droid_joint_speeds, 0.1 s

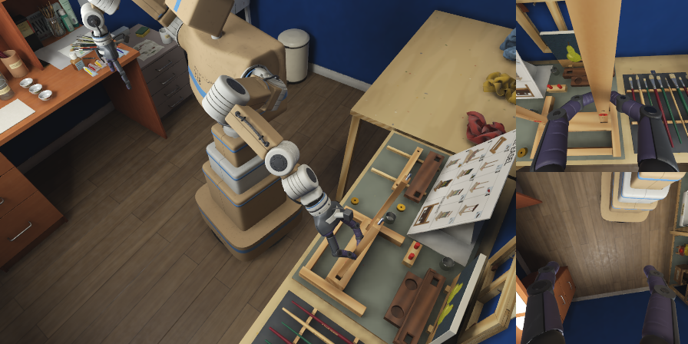R joints 155 25 -122 108 -74 52 74, 338 -231 332, 0 0 -100, 0 100 0, 126, tips 0 -74 146, 0 74 147. L joints 131 16 103 101 12 9 -35, 182 795 273, -18 71 -68, 97 24 0, 17, tips 0 17 145, 0 -16 145. Torso joints 435. Base. Camera 574 970 1100, -35 -51 -79, -78 63 -6

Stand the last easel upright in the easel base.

[0.00, 0.00, 0.00, 0.00, 0.00, 0.00, 0.00, 0.00, 0.000, 0.000, 0.000, 0.000, 0.000, 0.000, -0.05, -0.02, 0.03, 0.07, -0.04, -0.09, 0.07, 0.98, 0.000, 0.000, 0.000, 0.000, 0.000, 0.000, 0.001, 0.000, 0.000, 0.00]
